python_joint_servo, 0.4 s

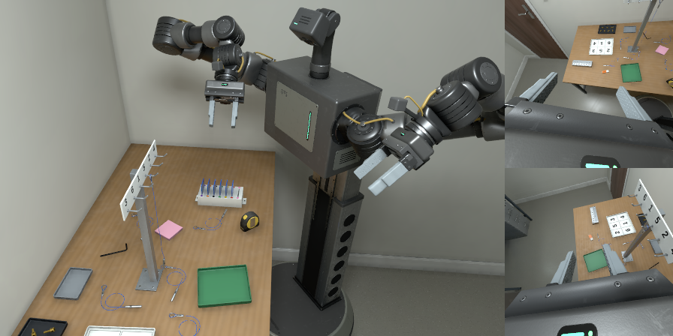R joints 114 19 -62 136 -79 -6 -20, 407 21 540, 44 63 -64, 83 -56 2, 51. L joints 54 129 -14 128 -54 35 -87, 324 485 609, 72 -17 -67, -52 -77 -36, 110. Torso joints 835. Camera 855 890 1063, -44 -69 -57, -85 52 3
right.servo_j([1.986, 0.330, -1.076, 2.371, -1.376, -0.100, -0.358])
right.gripper.move(0.051)
left.servo_j([0.946, 2.256, -0.247, 2.228, -0.935, 0.609, -1.523])
left.gripper.move(0.110)
torso.move(0.835)

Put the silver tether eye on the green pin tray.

right.servo_j([2.124, 0.238, -1.356, 2.333, -1.379, -0.258, -0.048])
right.gripper.move(0.042)
left.servo_j([0.947, 2.255, -0.248, 2.228, -0.935, 0.609, -1.524])
